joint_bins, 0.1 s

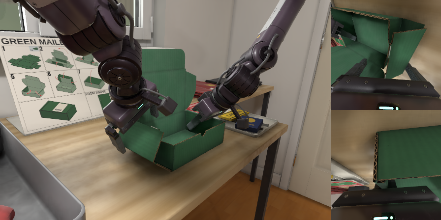R joints 72 44 -136 105 6 -54 116, 459 -192 26, 66 -1 -75, 1 100 -1, 9. L joints 69 40 -114 102 -17 -21 140, 460 28 70, 35 -48 -81, -1 86 -51, 110. Torso joints 789. Base. Camera 78 354 276, 64 -70 -30, -73 -68 4

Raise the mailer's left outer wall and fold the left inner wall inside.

128 128 128 128 128 128 128 1 126 128 130 128 132 130 127 255 128 128 128 128
